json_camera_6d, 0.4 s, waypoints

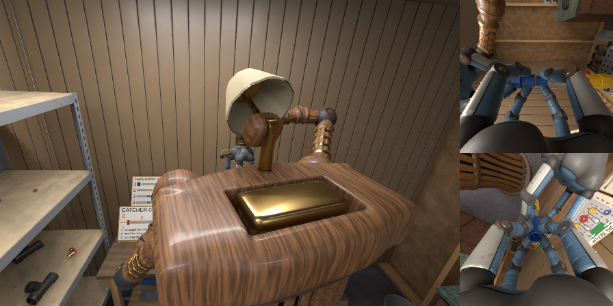R 44 124 1081, -6 92 39, 16 -38 91, 22, tips 0 -23 179, 19 0 179, 0 19 178, -23 0 179. L 36 183 1103, 100 2 8, 1 92 -38, 33, tips 0 24 178, 29 1 178, -1 -29 178, -24 -2 178. Base. Camera 1127, 5 -92 -39
{"right": {"position": [0.044, 0.124, 1.081], "rotation": [-0.986, -0.112, 0.125, 0.158, -0.375, 0.913], "gripper": 0.022, "thumb": [0.000, -0.023, 0.179], "index": [0.019, 0.000, 0.179], "middle": [0.000, 0.019, 0.178], "ring": [-0.023, 0.000, 0.179]}, "left": {"position": [0.036, 0.183, 1.103], "rotation": [0.082, -0.380, -0.921, 0.014, 0.925, -0.380], "gripper": 0.033, "thumb": [0.000, 0.024, 0.178], "index": [0.029, 0.001, 0.178], "middle": [-0.001, -0.029, 0.178], "ring": [-0.024, -0.002, 0.178]}, "base": [0.000, 0.000, 0.000]}

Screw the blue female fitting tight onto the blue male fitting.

{"right": {"position": [0.047, 0.124, 1.081], "rotation": [-0.670, -0.321, 0.669, 0.740, -0.223, 0.635], "gripper": 0.007, "thumb": [0.000, -0.009, 0.172], "index": [-0.003, 0.001, 0.166], "middle": [0.000, 0.001, 0.168], "ring": [-0.002, -0.001, 0.168]}, "left": {"position": [0.036, 0.184, 1.103], "rotation": [0.084, -0.377, -0.922, 0.012, 0.926, -0.378], "gripper": 0.018, "thumb": [-0.002, 0.015, 0.173], "index": [0.020, -0.008, 0.173], "middle": [0.006, -0.015, 0.171], "ring": [-0.012, 0.008, 0.171]}, "base": [0.000, 0.000, 0.000]}
